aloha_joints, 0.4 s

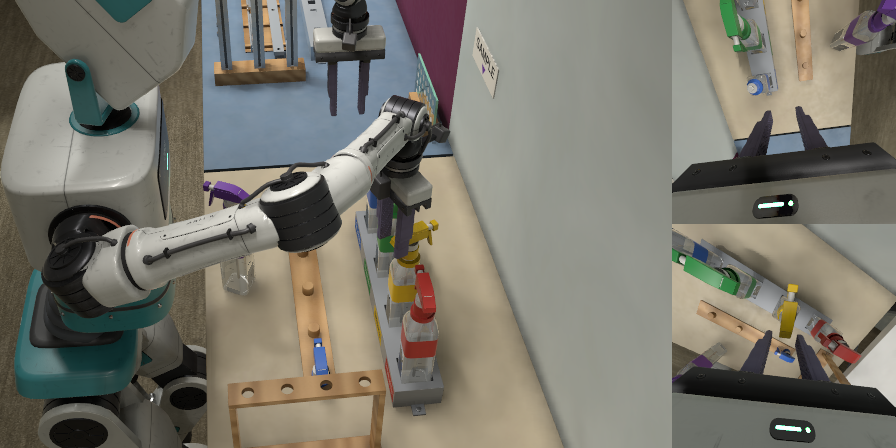R joints 114 10 -113 74 118 -80 35, 516 -41 268, 0 0 -100, 36 -93 0, 44. L joints 125 48 -114 92 113 -91 -50, 481 280 328, 0 0 -100, -100 1 0, 44. Torso joints 346. Base. Camera 268 -1012 1241, 11 72 -68, 99 -13 2
[2.176, 0.831, -1.996, 1.609, 1.964, -1.597, -0.879, 0.34, 1.991, 0.179, -1.979, 1.290, 2.063, -1.397, 0.611, 0.34, 0.346, 0.000, 0.000, 0.000]

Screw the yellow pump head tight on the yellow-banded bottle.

[2.175, 0.834, -1.996, 1.612, 1.962, -1.595, -0.878, 0.34, 1.999, 0.251, -1.996, 1.324, 2.055, -1.401, 0.569, 0.05, 0.347, 0.000, 0.000, 0.000]
